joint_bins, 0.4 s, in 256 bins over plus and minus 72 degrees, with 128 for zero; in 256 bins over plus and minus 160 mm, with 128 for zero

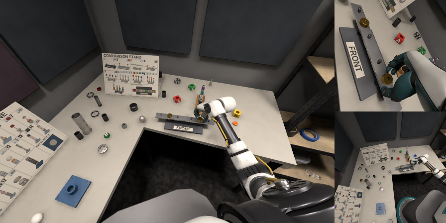R joints 12 28 92 36 -68 -13, 502 -378 89, -1 -1 -100, 97 23 -1, 37, tips 15 21 124, 23 73 125, 6 72 125, -10 40 66, -21 40 59. Torso joints 435. Base. Head -18 48. Camera 66 -30 736, 63 -20 -75, -31 -95 0

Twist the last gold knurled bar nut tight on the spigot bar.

154 129 93 161 95 45 98 128 128 128 128 128 128 128 128 128 128 128 128 128 128 128 128 128 128 128 128 128
